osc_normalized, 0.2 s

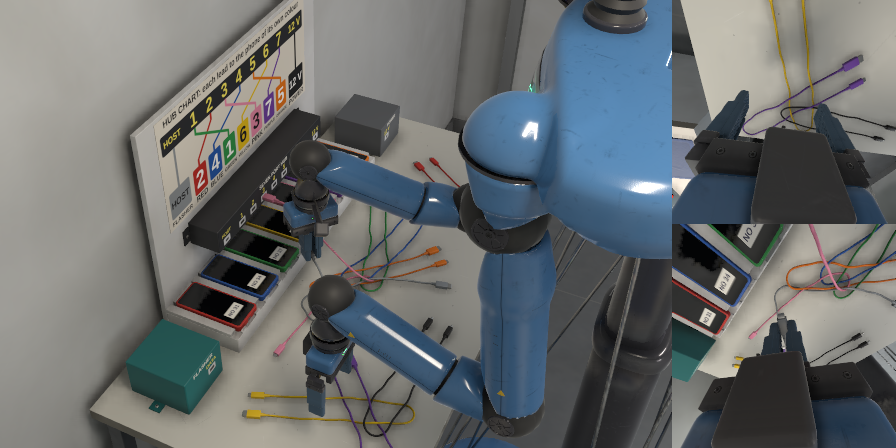R 496 -48 933, 0 0 -100, -63 -78 0, 11. L 330 202 887, 0 0 -100, 0 -100 0, 94. Base. Camera -88 1055 2106, 32 -68 -66, -90 -44 1

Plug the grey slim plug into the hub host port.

[0.230, 0.117, 0.082, -0.007, 0.003, 0.422, 1.00, 0.000, 0.000, 0.000, 0.000, 0.000, 0.000, -1.00, 0.000, 0.000, 0.000]
